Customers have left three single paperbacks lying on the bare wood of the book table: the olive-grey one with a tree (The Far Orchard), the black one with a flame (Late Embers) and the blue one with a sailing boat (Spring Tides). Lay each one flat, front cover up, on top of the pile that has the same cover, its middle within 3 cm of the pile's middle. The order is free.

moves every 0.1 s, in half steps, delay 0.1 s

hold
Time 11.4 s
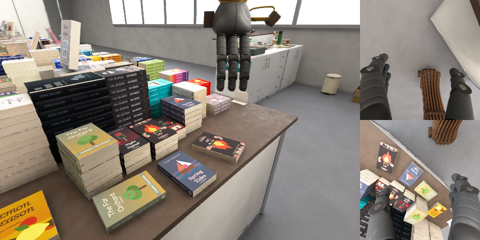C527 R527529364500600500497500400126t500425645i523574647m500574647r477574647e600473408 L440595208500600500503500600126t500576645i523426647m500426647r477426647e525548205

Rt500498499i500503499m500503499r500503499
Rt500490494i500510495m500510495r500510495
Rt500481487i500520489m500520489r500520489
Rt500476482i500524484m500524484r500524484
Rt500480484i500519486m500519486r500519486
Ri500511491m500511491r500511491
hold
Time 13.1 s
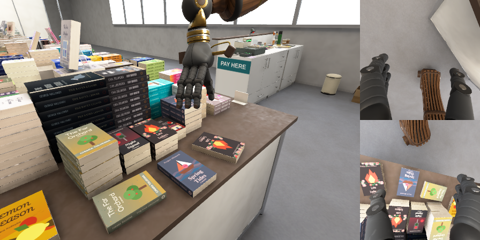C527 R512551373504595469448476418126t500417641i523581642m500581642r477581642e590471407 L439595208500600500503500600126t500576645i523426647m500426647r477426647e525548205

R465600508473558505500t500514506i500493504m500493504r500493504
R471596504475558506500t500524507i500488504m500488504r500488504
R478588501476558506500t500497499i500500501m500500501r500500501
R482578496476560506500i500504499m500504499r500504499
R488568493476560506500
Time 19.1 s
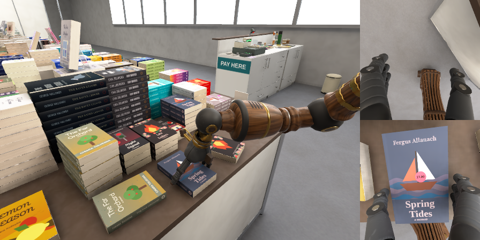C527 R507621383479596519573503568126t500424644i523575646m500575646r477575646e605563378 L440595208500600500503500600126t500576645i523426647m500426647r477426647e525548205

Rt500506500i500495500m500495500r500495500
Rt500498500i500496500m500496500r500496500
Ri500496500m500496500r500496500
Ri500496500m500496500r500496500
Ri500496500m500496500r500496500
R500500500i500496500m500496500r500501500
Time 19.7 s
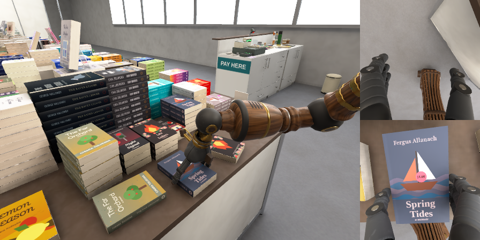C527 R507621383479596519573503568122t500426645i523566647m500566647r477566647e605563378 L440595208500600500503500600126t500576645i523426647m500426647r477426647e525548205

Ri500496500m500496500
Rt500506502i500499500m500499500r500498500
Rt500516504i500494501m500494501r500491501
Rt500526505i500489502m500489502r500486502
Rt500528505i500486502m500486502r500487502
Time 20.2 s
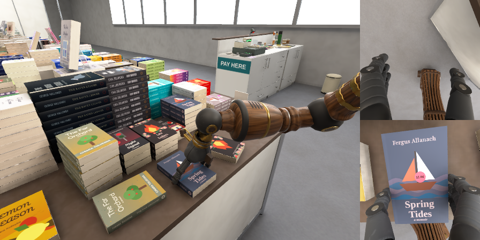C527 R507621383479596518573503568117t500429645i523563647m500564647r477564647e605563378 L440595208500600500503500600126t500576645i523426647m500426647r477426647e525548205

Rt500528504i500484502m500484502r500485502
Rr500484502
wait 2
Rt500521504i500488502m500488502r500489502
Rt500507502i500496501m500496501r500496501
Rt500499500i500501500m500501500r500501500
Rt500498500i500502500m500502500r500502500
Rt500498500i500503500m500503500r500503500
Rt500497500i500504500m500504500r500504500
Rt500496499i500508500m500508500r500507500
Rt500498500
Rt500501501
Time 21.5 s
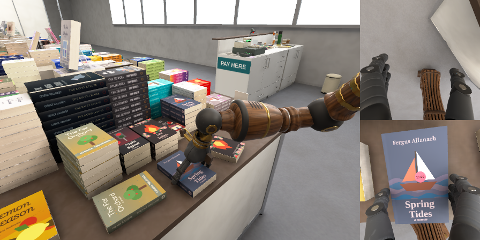C527 R507621383479596519573503568126t500423644i523571646m500572646r477571647e605563378 L440595208500600500503500600126t500576645i523426647m500426647r477426647e525548205

Rr500501500
hold
R500502500
R500506500t500504500i500495500m500495500r500496500
Rt500505500m500494500r500495500
Rt500503500i500495500m500495500r500495500
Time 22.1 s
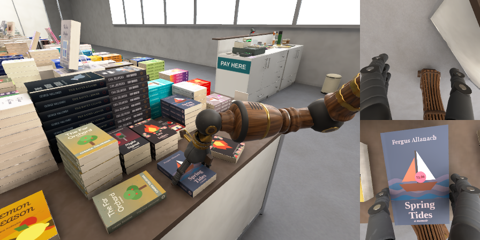C527 R507622383479596519573503568126t500426645i523570647m500571647r477572647e605564377 L440595208500600500503500600126t500576645i523426647m500426647r477426647e525548205

Rt500498500i500495500m500495500r500495500
Ri500495500m500495500r500494500
Ri500495500m500495500r500494500
Ri500501500m500501500r500494500
Rr500493501
Rr500493501
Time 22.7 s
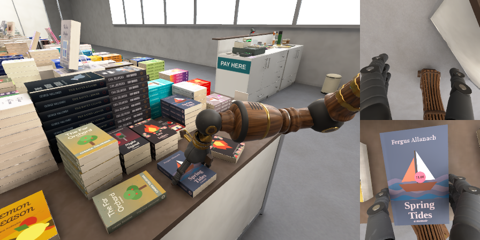C527 R507622383479596519573503568124t500424645i523566647m500566647r477564646e605564377 L440595208500600500503500600126t500576645i523426647m500426647r477426647e525548205

Rt500510504i500494501m500494501r500494502
Rt500520506i500488502m500488502r500489503
Rt500529507i500485502m500484502r500484503
Rt500527506r500483502
Ri500486502
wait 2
R497474501
R495444502
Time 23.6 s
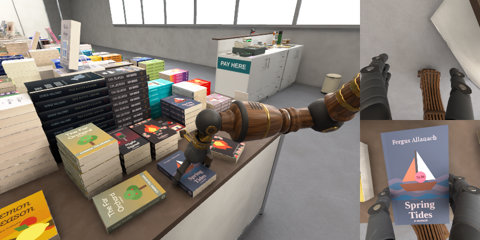C527 R507621383479596519573503568118t500428646i523563647m500563647r477564646e605564377 L440595208500600500503500600126t500576645i523426647m500426647r477426647e525548205

R487416506
R486402510
R485396518
R484396531
R485404546
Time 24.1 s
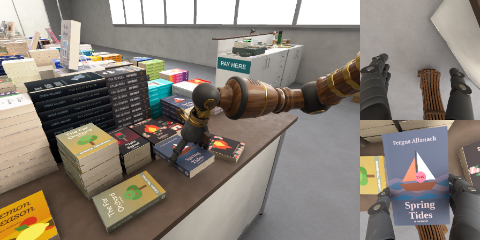C527 R504603385479596519574503568118t500428646i523563647m500563647r477564646e600552389 L440595208500600500503500600126t500576645i523426647m500426647r477426647e525548205

R482412560
R480424572t500524505m500485502
R482436583501500503500
R483450592
R487462598
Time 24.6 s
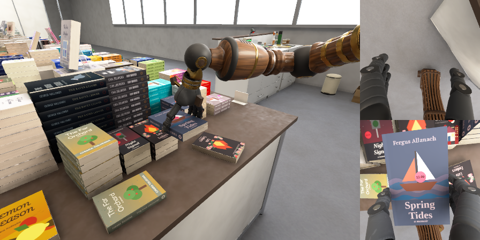C527 R499578403479596519573503568118t500428646i523563647m500563647r477563646e596528404 L440595208500600500503500600126t500576645i523426647m500426647r477426647e525548205

R490476601
R492484604
R494492602504502501500
R496496603
R501498603
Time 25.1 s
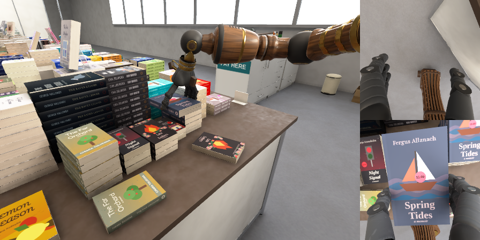C527 R496572431478596519574503568117t500428646i523563647m500563647r477563646e593521406 L440595208500600500503500600126t500576645i523426647m500426647r477426647e525548205

R504496604
R504496604
R503498601
R503498591 L501500498
R504498581504502501500
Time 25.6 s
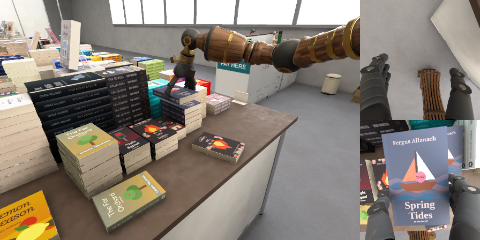C527 R497572460478596519574504567117t500428646i523563647m500563647r477563646e581526402 L440595208500600500503500600126t500576645i523426647m500426647r477426647e525548205

R509496567
R517496551504500501500
R515496533
hold
R501496503
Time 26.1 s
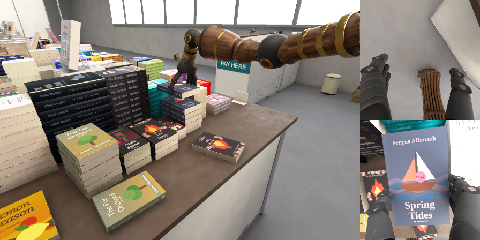C527 R500572477477595520574504567117t500428646i523563647m500563647r477563646e569521400 L440595208500600500503500600126t500576645i523426647m500426647r477426647e525548205

hold
hold
hold
R501496498
hold
R503494499
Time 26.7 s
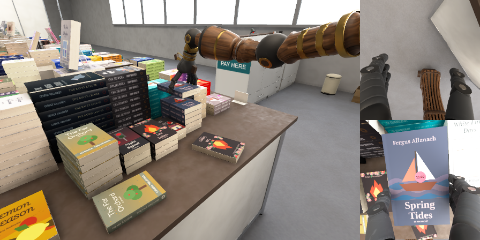C527 R500572477477595520574503567117t500428646i523563647m500563647r477563646e569521400 L440595208500600500503500600126t500576645i523426647m500426647r477426647e525548205

hold
R501496498
hold
R501498498
R503512499
R502528501t500523505i500485502m500484502
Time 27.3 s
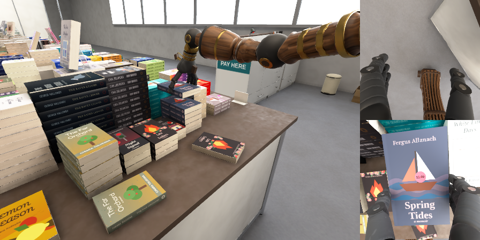C527 R500572477477595520574503567117t500428646i523563647m500563647r477563646e569522400 L440595208500600500503500600126t500576645i523426647m500426647r477426647e525548205

R502538501
R500540500
R501538498
R501530498
R503520499
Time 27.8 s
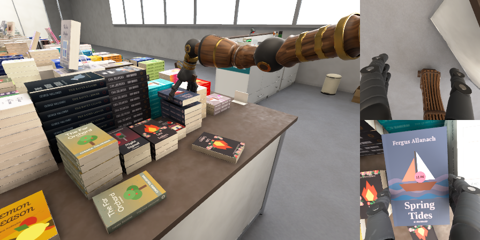C527 R500583477477595520574503567117t500427645i523562647m500563647r477563646e567524399 L440595208500600500503500600126t500576645i523426647m500426647r477426647e525548205

R500514500500500500500t500517505i500490502m500489502r500488502
R499506497t500506502i500497501m500496501r500496501
R495496496t500499500i500501500m500501500r500501500
R495496496t500498500i500502500m500502500r500502500
R497494497t500497500i500503500m500503500r500503500
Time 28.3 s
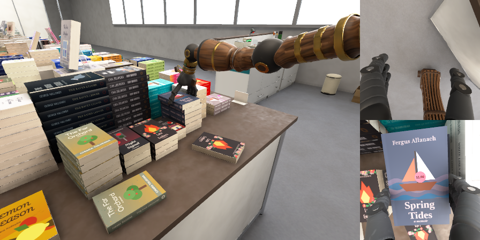C527 R500587477478595520574503567120t500426645i523564647m500564647r477564646e565524397 L440595208500600500503500600126t500576645i523426647m500426647r477426647e525548205

R500496496t500496499i500504500m500504500r500504500
Rt500496498i500509499m500509499r500510499
Rt500500499r500508500
Rt500501500
hold
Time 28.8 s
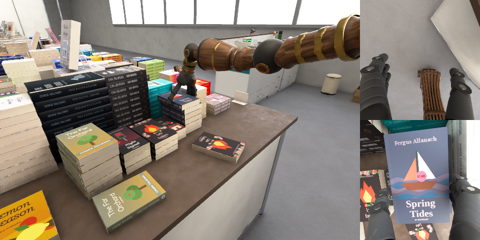C527 R499586476477595520574503567126t500422644i523573646m500573646r477575646e566525398 L440595208500600500503500600126t500576645i523426647m500426647r477426647e525548205

Ri500501500
hold
R502500501
hold
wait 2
R500472500
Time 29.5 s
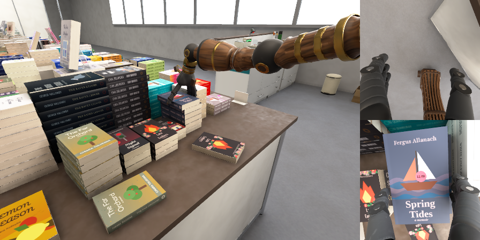C527 R499586476478595520574503567126t500423644i523574646m500575646r477575646e566525398 L440595208500600500503500600126t500576645i523426647m500426647r477426647e525548205

R500442500500498500500t500497498i500504497m500504498r500503498
R500422500502486494500t500496498i500505497r500504498
R501416496503470491500m500504498
R506422489507456488500i500502499r500502499
R513434483508444484500 L500498500
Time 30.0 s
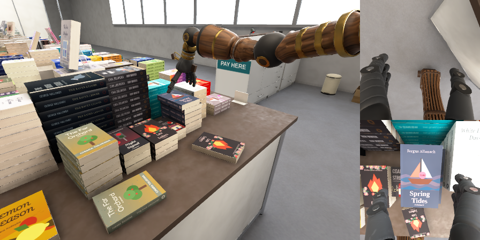C527 R499571476479596519566499575126t500420643i523579644m500578644r477579644e567521400 L440595208500600500503500600126t500576645i523426647m500426647r477426647e525548205

R523458472507438481500
R528484459505436481500 L500498500
R529506457505434481500 L502500501
R527520461504432482500
R525526462502430482500
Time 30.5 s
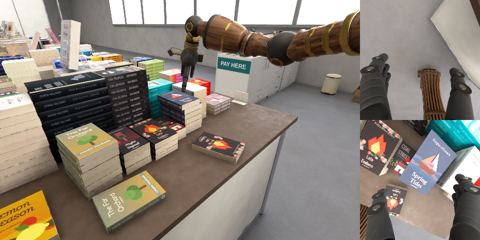C527 R505563466486598516505485599126t500419642i523579644m500579644r477579644e578520403 L440595208500600500503500600126t500576645i523426647m500426647r477426647e525548205

R521528461502430482500
R518528462502430484500
R517526466499430485500
R517526466497430484500
R517526466497430484500
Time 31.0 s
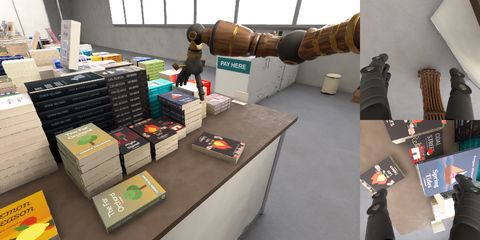C527 R511571456493599511440487579126t500419642i523579644m500579644r477579644e587520406 L440595208500600500503500600126t500576645i523426647m500426647r477426647e525548205

R516526468497428486500
R516524468496428488500
R519524466496430488500
R521526465494430487500 L500498500
R519528465492430488500
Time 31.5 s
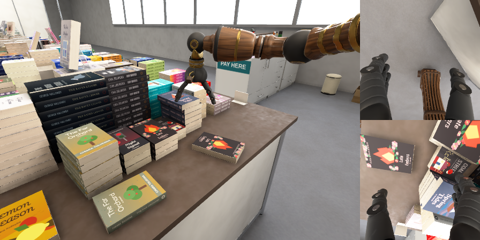C527 R515578447501600506403499522126t500419642i523579644m500579644r477579644e592520406 L440595208500600500503500600126t500576645i523426647m500426647r477426647e525548205

R518528464491430490500
R519528465491430490500
R522528463489430490500 L500500500
R523532460486430491500
R526538458486430491500
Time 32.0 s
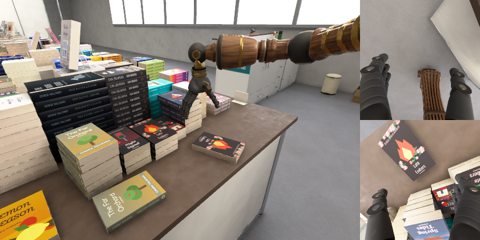C527 R521586437509600500411508456126t500419642i523579644m500579644r477579644e596520407 L440595208500600500503500600126t500576645i523426647m500426647r477426647e525548205

R534548459486432493500
R542560462486440493500
R550572469488458493500
R555580478489476494500
R547568488493490495500
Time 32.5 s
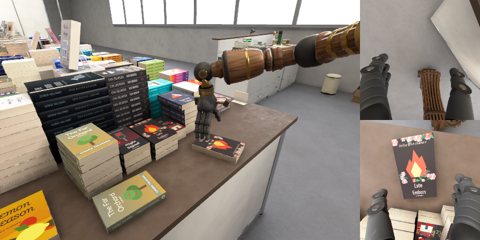C527 R531601427517598495444505417126t500419642i523579644m500579644r477579644e601523406 L440595208500600500503500600126t500576645i523426647m500426647r477426647e525548205

R534550495497498497500
R518526498
hold
hold
hold
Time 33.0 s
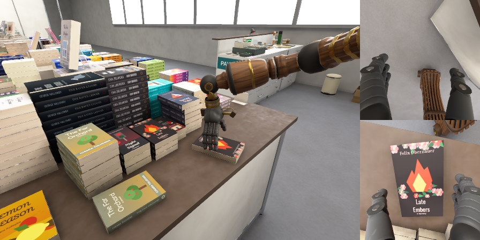C527 R538612425520598492448504414126t500419642i523579644m500579644r477579644e604527404 L440595208500600500503500600126t500576645i523426647m500426647r477426647e525548205

hold
R502520501
R502540501
R499544497
R498536499
R500522500
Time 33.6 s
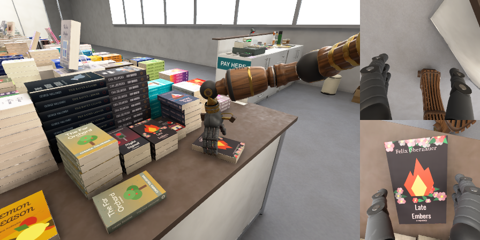C527 R538619425520598492448503415126t500419642i523579644m500579644r477579644e603535401 L440595208500600500503500600126t500576645i523426647m500426647r477426647e525548205

hold
hold
Rt500508503i500497502m500497502r500494503
Ri500496503
Ri500495502m500496502r500494502
